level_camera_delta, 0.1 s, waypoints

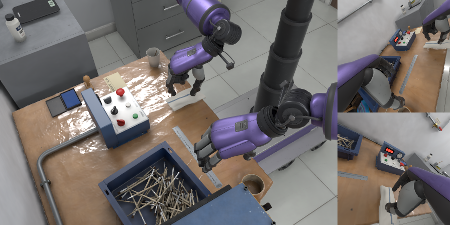R 10 1074 947, -8 100 -5, -100 -8 -2, 36, tips 26 39 218, 27 126 220, 11 76 130, -17 71 116, -38 68 104. L 152 972 563, 0 100 0, 100 0 -9, 112, tips 26 -13 218, 37 -151 219, 7 -151 219, -22 -152 213, -48 -156 191. Camera 1129, -4 79 61, 100 5 0

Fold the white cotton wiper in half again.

R505499507497494507499t500500500i500500500m500500500r500500499l501500501 L500499501500500500499t500501500i500500500m500500500r500500500l500500500
